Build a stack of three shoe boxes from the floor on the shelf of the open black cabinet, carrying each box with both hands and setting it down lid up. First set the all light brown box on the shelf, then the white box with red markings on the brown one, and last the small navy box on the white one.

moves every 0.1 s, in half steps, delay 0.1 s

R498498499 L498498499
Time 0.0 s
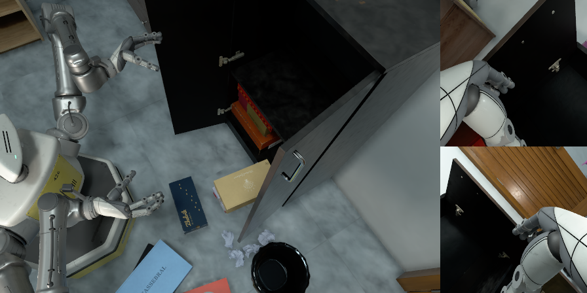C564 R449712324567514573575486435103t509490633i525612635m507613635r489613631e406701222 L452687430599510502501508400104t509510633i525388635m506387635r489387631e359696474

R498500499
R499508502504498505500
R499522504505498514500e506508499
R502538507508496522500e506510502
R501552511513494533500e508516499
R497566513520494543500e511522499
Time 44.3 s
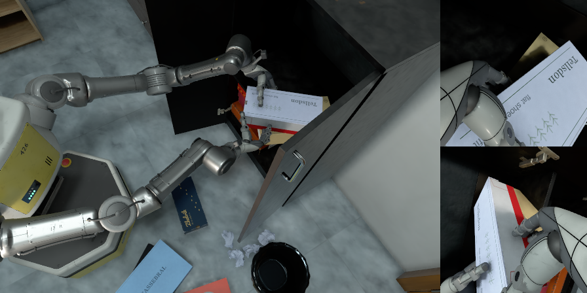C564 R538737394520500598582555483103t509490633i525608636m506611634r489613631e429717304 L551738419527558423445444438104t509510633i525387635m507387635r489388631e443735437

Ri501502499m501493503 Lr500499500
Ri501503499m501498502 L496502479
Ri500503499m501501502 Lt500497501
Ri500505498m501504502 Lt501496501
R479488517i500506498m502507502 Lt501495502m500520502
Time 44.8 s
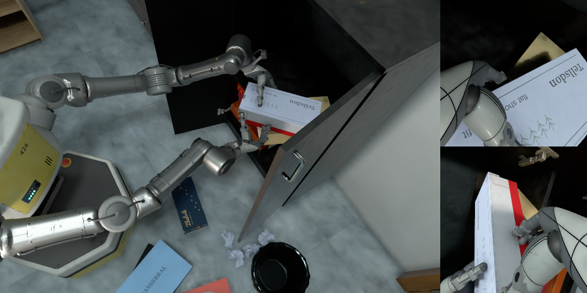C564 R537737394520500598582555484098t509490633i525609636m506600635r489613631e429717304 L551738419527557422445443439104t508513632i525388635m507387635r489386631e443735437

Ri500506498m502509502
Ri500507498m502511502 Lt501494502m499520502r500501500
Rm502512502
Rm502513502 Lt501494501
Ri500499500m503512502
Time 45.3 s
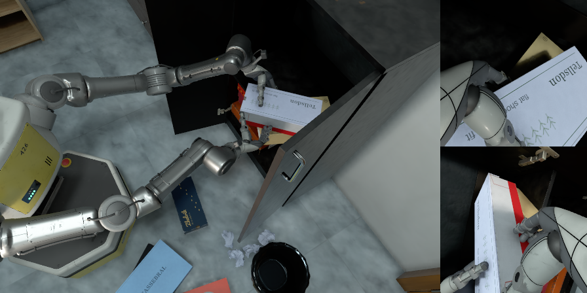C564 R537737394520500598582555484103t509490633i525615634m506612635r489613631e429717304 L551738419527558423445444438104t509508633i526387635m507386635r489386631e443735437

Ri500498501m503507502
R477490517i500498501 Lt500499500m499521501
Rm501500502
Rm499497502 Li498516504
Rm498493503
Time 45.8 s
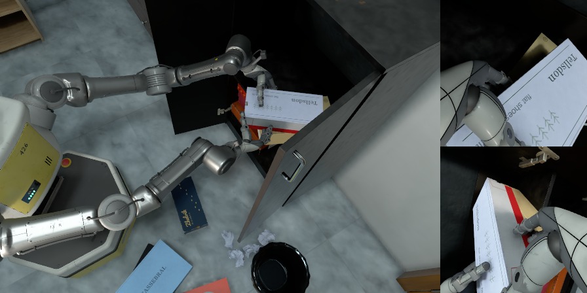C564 R538737394520501598582555483103t509490633i525613635m509624634r489613631e429717305 L551738419527558423445444438103t509507633i525387634m507387635r489387631e443735437

Ri500499500m498490503
Rm497487504
Ri500499500m497485504 Lm499520502
Rm497483504
Rm497481504
Ri501503499m497481503 Li500515503
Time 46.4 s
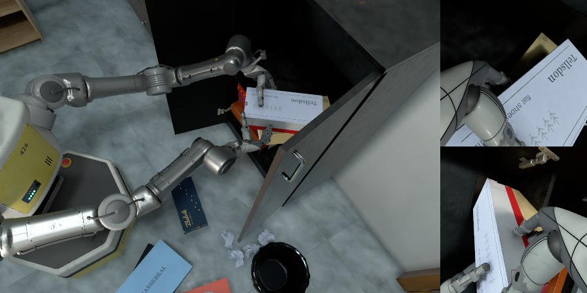C564 R538737394521501598582555482103t509490633i524609636m508621634r489613631e429717305 L551738419527558423445444438103t509507633i524387635m506388635r489387631e443735437

Ri501505498m497480503
Ri501506498m499482503
Ri501506498m501485503 L497500478m500519501
Ri501507498
Ri501504498m502492503
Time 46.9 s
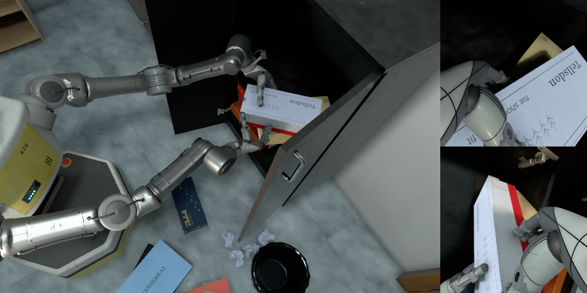C564 R538737394520500598582555483102t509490633i525611635m504606635r489613631e429717305 L551738419527558423445443438104t509509633i525389635m506388635r489387631e443735437

Ri500501500m502496504 Li500514503
Rm502499504
Rm503502503
Rm503505503 Lm500519502
Rm503507502
